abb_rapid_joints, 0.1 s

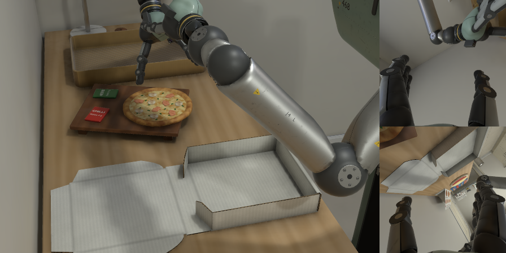R joints 67 54 -59 94 -71 31 -18, 547 -144 226, -5 80 -60, -86 27 43, 126, tips 0 -75 145, 23 74 147, 0 74 147, -23 74 147. L joints 39 13 -21 106 -58 2 19, 551 -110 414, 16 -98 7, 59 4 -80, 126, tips 0 76 145, 23 -74 147, 0 -74 147, -23 -74 147. Torso joints 790. Base. Camera 745 936 791, -19 -81 -56, -97 24 -1
T_ROB_R: MoveAbsJ [66.5,53.6,-58.9,93.6,-70.7,30.6,-18.0], vmax, fine, tool0;
T_ROB_R: g_MoveTo 126.1;
T_ROB_R: Set_thumb [0.0,-75.3,145.1];
T_ROB_R: Set_index [23.0,73.7,146.7];
T_ROB_R: Set_middle [0.0,73.7,146.7];
T_ROB_R: Set_ring [-23.0,73.6,146.7];
T_ROB_L: MoveAbsJ [39.4,13.4,-20.9,106.3,-57.5,2.0,18.6], vmax, fine, tool0;
T_ROB_L: g_MoveTo 126.1;
T_ROB_L: Set_thumb [0.0,75.7,144.9];
T_ROB_L: Set_index [23.0,-74.1,146.5];
T_ROB_L: Set_middle [0.0,-74.1,146.5];
T_ROB_L: Set_ring [-23.0,-74.1,146.5];
Set_torso [790.4];
Set_base [0.0,0.0,0.0];

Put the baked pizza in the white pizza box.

T_ROB_R: MoveAbsJ [72.4,54.6,-66.9,91.3,-70.4,32.1,-40.3], vmax, fine, tool0;
T_ROB_R: Set_index [23.0,73.6,146.8];
T_ROB_R: Set_middle [0.0,73.6,146.8];
T_ROB_L: MoveAbsJ [46.1,11.0,-29.2,102.2,-58.5,2.8,3.5], vmax, fine, tool0;
Set_base [0.0,-0.1,0.0];
